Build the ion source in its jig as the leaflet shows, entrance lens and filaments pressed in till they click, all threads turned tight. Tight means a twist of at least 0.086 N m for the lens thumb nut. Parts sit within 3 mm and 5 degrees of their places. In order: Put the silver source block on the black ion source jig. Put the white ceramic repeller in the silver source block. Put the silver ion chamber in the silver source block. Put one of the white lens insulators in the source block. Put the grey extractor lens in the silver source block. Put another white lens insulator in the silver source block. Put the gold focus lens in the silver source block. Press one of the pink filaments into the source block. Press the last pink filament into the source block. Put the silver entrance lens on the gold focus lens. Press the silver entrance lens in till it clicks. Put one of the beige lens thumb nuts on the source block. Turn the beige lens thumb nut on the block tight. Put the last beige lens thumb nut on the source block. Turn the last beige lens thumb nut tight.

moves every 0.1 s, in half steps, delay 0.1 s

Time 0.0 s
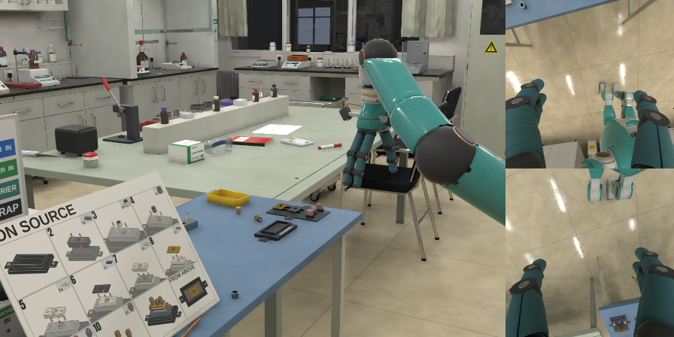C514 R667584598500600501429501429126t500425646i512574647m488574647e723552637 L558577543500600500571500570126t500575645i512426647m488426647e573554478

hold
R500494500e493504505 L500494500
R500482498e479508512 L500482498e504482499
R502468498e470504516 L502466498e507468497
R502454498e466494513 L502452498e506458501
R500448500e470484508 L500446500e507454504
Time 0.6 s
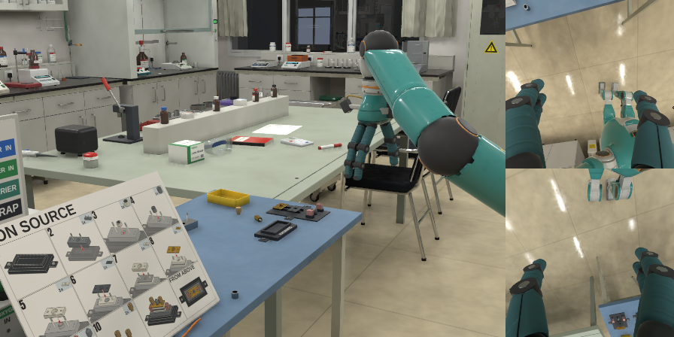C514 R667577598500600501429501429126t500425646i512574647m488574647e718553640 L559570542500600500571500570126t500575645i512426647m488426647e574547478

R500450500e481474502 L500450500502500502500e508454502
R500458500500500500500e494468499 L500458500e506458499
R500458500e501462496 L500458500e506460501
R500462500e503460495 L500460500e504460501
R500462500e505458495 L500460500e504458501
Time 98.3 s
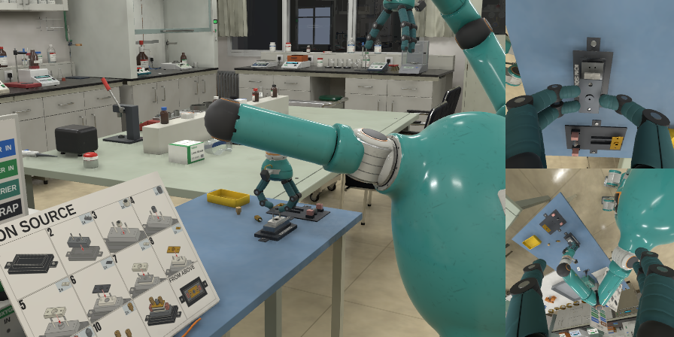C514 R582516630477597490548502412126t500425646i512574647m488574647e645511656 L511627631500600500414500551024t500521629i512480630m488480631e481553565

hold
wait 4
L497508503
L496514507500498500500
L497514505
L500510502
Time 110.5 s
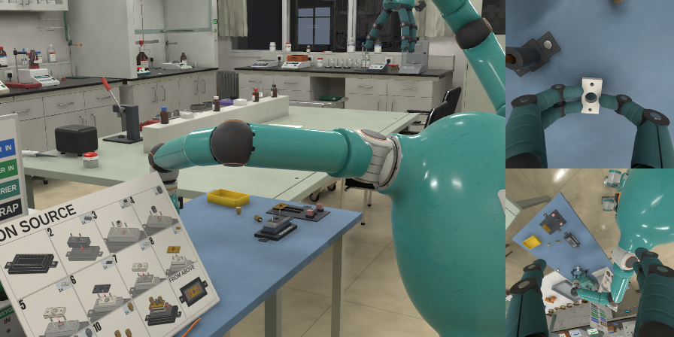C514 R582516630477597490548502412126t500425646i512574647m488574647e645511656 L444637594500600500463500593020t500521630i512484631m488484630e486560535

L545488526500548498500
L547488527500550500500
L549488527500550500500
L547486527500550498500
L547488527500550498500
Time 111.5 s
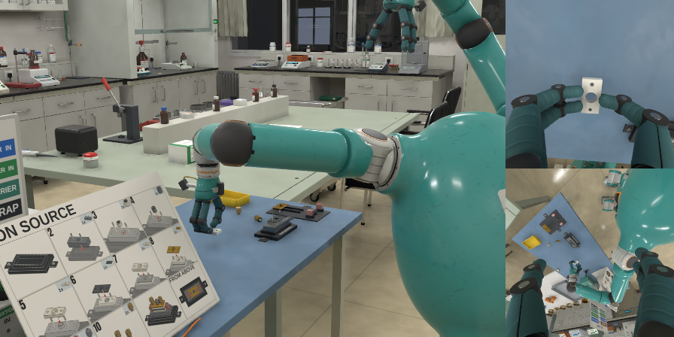C514 R582515630477597490548502412126t500425646i512574647m488574647e645511656 L469630609499600500552500585020t500521629i512484631m488484630e486560537

L547488527500548500500
L547486527500548500500
L547486527500550500500
L547488529500550498500
L547488529500550498500
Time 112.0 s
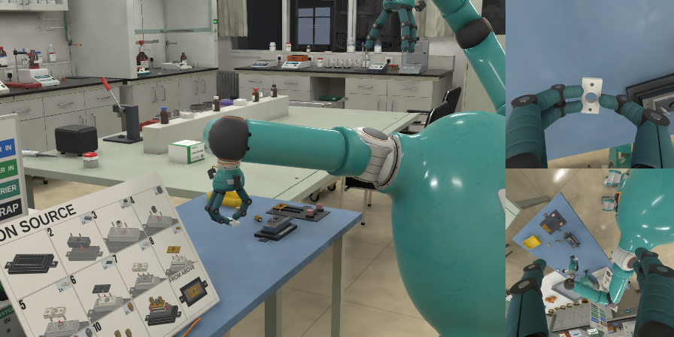C514 R582516630477597490548502412126t500425646i512574647m488574647e645511656 L482627616499600500585500553020t500521629i512484631m488484630e484557542

L547486527500550500500
L547486527500550500500
L547488527500548498500
L549488527500548498500
L549488527500550500500
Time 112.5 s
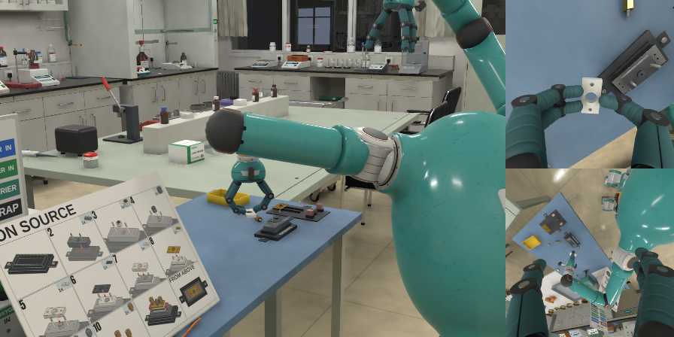C514 R582516630477597490548502412126t500425646i512574647m488574647e645511656 L495624623500600500600500510020t500521629i512484631m488484630e482555551

L547488529500550500500
L545490526500548498500
L544492526500546498500
L542496523500544500500
L535502520500536500500
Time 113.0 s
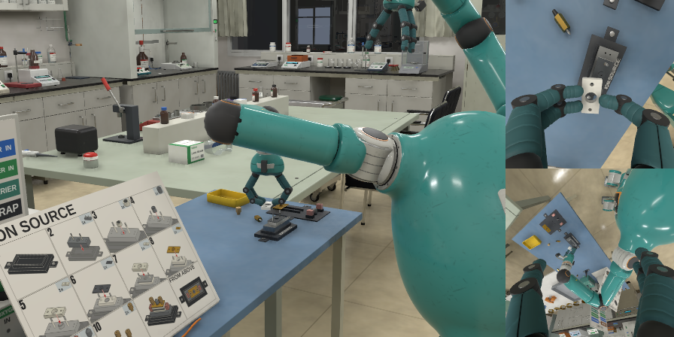C514 R582516630477597490548502412126t500425646i512574647m488574647e645511656 L507621630500600500594500465020t500521629i512484631m488484630e481552562

L524510513500528500500
L511518506500516498500t500494498i500507497m500503500
L502522500
L498514500502500500500
hold
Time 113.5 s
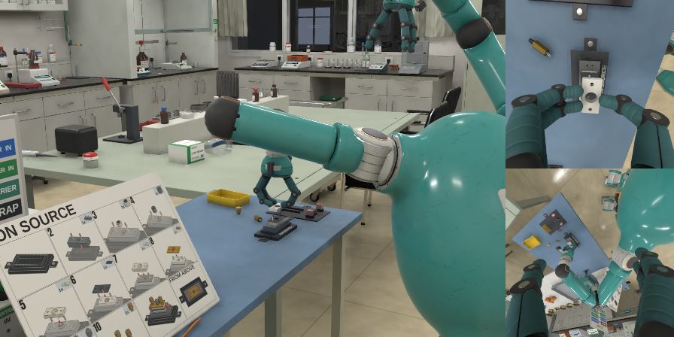C514 R582516630477597490548502412126t500425646i512574647m488574647e645511656 L511625632501600500586500449019t500521630i512484631m488484631e481552565

L500500500500500500500
hold
hold
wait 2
L498506502
L495514503498498502500
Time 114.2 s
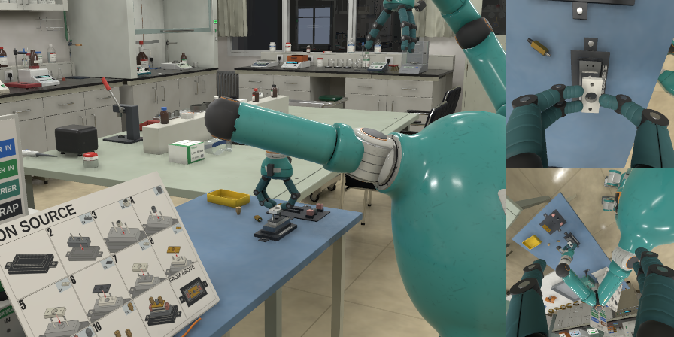C514 R582516630477597490548502412126t500425646i512574647m488574647e645511656 L511625633500600501586500449019t500521630i512484631m488484631e481552565

L496514501
L500508500
L500504500
hold
hold
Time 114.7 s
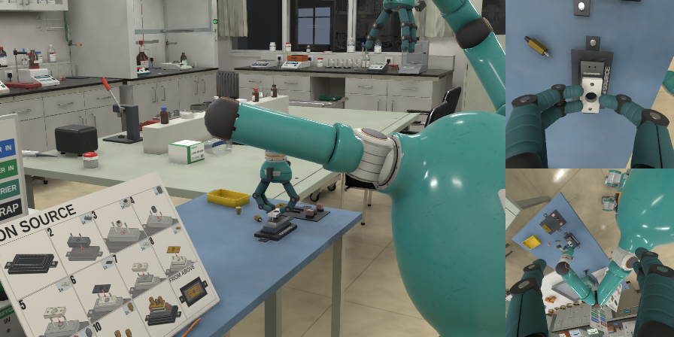C514 R582516630477597490548502412126t500425646i512574647m488574647e645511656 L511628633500600500587500450019t500521630i512484631m488484631e481552567

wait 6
L500502500
L500504500
L500504500
L500504500
L500506500
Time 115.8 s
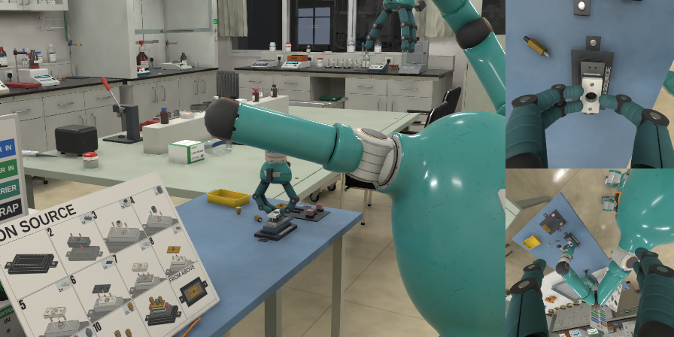C514 R582516630477597490548502412126t500425646i512574647m488574647e645511656 L511628633500600500587500450019t500521630i512484631m488484631e481553567

L500508500
L500508500
L500508500
L500506500
L500504500
